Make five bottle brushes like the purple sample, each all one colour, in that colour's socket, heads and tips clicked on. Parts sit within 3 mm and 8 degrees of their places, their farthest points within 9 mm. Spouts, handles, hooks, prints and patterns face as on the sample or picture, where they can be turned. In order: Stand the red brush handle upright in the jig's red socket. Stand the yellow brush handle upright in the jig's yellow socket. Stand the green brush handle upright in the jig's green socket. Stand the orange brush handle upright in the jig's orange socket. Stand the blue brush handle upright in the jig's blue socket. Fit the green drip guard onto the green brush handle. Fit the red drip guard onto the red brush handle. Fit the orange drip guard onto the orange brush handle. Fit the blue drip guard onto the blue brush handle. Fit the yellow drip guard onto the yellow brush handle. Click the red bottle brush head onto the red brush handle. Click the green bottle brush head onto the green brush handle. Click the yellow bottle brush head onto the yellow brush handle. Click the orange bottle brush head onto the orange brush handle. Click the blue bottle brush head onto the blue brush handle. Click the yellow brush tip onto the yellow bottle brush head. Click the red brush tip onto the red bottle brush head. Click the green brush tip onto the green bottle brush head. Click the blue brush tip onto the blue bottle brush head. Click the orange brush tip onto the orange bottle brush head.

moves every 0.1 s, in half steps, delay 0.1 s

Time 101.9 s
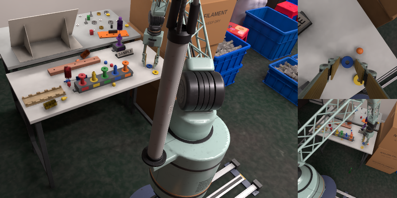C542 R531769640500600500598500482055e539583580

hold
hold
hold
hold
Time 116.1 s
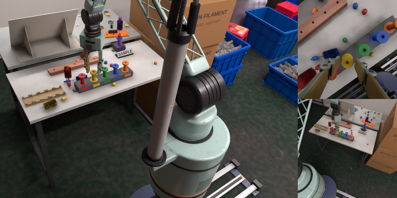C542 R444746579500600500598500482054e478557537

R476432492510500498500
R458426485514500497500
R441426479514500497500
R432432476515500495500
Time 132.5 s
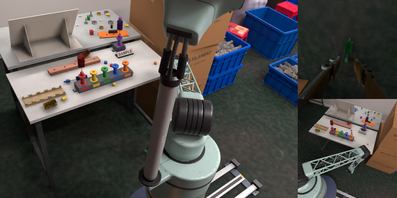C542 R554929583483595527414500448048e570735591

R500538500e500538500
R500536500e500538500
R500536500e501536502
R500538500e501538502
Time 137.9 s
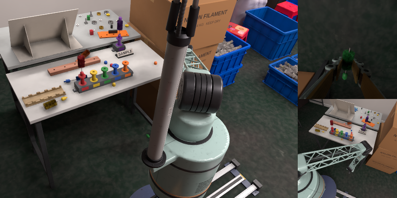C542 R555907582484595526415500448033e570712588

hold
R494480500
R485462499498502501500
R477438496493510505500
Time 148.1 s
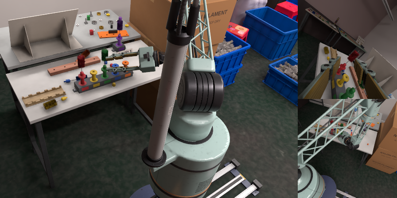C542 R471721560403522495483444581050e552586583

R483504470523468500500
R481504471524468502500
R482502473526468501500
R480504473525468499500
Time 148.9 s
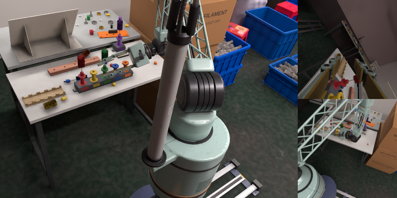C542 R463722548413530460454421541050e537579578

R476504475523468498500
R475504477525468499500
R474502475525468499500
R473504480525468499500
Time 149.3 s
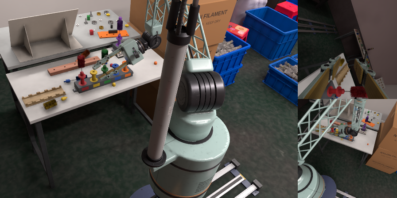C542 R458723543424538447448416516050e526574573

R473504478525468497500
R473504478525468499500
R473504480523470498500
R483502489515480499500
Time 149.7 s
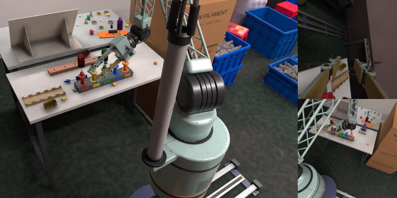C542 R452724539437548439447416488050e514568565

hold
hold
hold
hold
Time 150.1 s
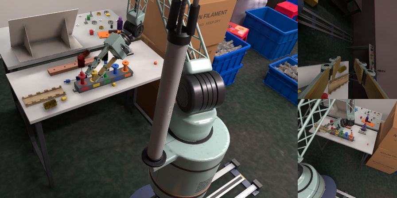C542 R450724538443553437448418478050e510566562

hold
R488502491508486499500
R476504486519474499500
R465506481525466499500
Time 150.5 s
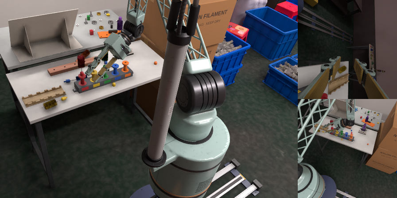C542 R450724537445553436449418476050e508565561

R469506484525466499500
R469506486523466498500
R467508484523466498500
R467508486525466499500
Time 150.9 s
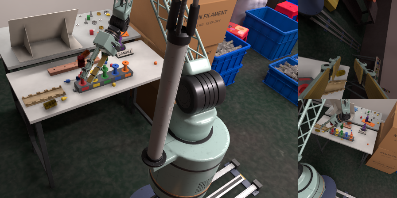C542 R443726533461564434457424451050e496561552

R466508489525466499500
R467508491525468499500
R464512490523468500500
R465512492523466500500
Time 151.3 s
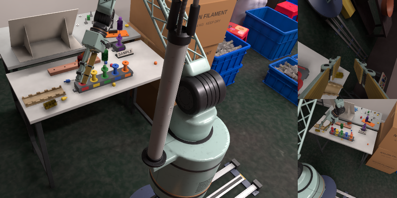C542 R436727531477575438472434430050e485557542

R466514495523466500500
R464514496523466500500
R465516498523466500500
R466516500523466500500
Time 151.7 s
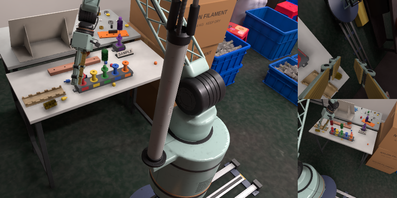C542 R429730530491584447491446416050e475556532

R467518502523466500500
R465518504524466502500
R466522506524466502500
R469522507524466502500
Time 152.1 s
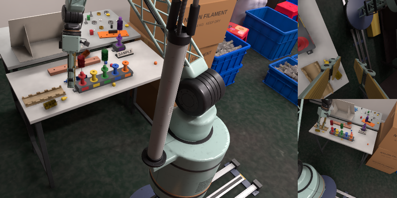C542 R422734530502591460513460409050e465556523

R469522507524466502500
R469522507524466502500
R471524508524466502500
R472526510524466502500
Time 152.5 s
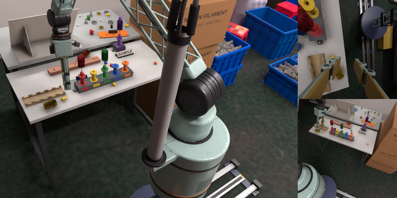C542 R416738532509597476536474410050e457556514

R474528511522466503500
R474530510522466503500
R478532510523466504500
R480530509523468504500
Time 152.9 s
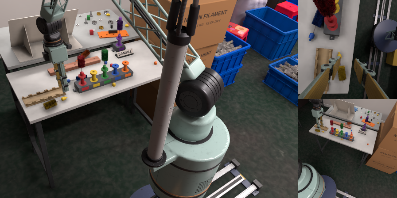C542 R410744534511599492557487419050e451559507

R483528511520472503500
R484532510513480502500
R489532506509486501500
R495526504
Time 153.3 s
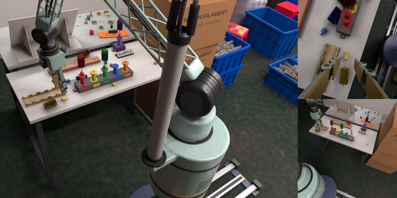C542 R406750536510599507572498431050e445562503

R498518501
R501508502503500501500
hold
hold
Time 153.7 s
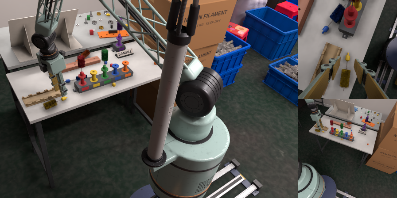C542 R405755537509599509575499433050e443565503

hold
R500508500500500500480
R502512499499498503500
R502516499
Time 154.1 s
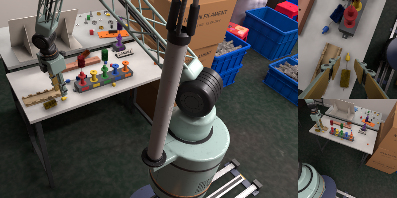C542 R405755537509599510575500433050e443565503

R503512501
R500512500
R500514500
R500526500
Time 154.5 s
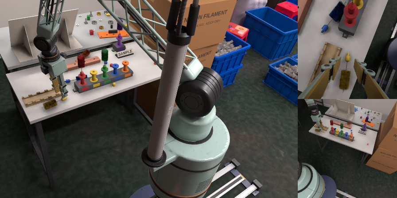C542 R405758537508599509575500434044e442567504

R500538500
R500546500
R500542500
R500530500
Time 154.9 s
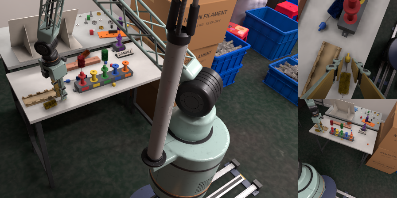C542 R405764537508599509575500434030e439572506

R500518500
hold
hold
hold
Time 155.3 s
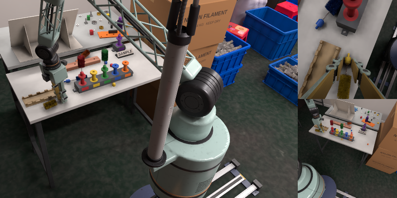C542 R405769537508599509575500434030e437576507

R500500500500500500470
hold
hold
hold
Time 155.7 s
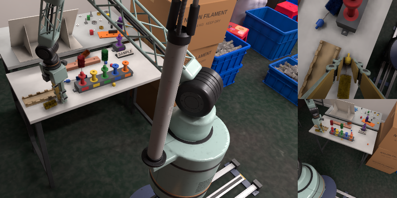C542 R405769537508599509575500434027e437576507

hold
hold
hold
hold
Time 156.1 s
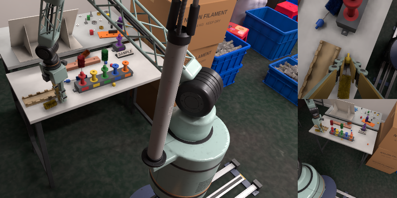C542 R405769537508599509575500434018e437576507

hold
hold
R500482500
R502460499500502500500
R506438500495504504500
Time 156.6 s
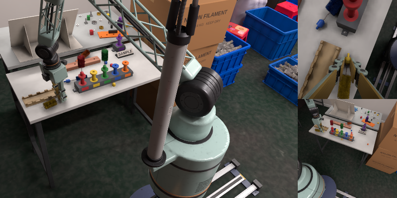C542 R405767537508599509575500434018e438575506

R511432502490508508500
R516438503483512512500
R518448504480514516500
R519456506479516518500
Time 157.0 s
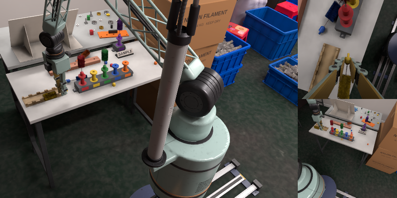C542 R408754537501600503571501429018e446563507

R522458507479518518500
R524460506479518518500
R528462507479520518500
R529460509479522518500
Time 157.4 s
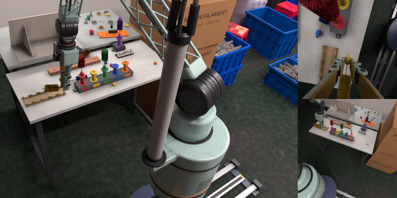C542 R413746538489599491562500421018e459555514

R534458511480524520500
R538458512480524520500
R545458513482526521500
R550460514483530523500
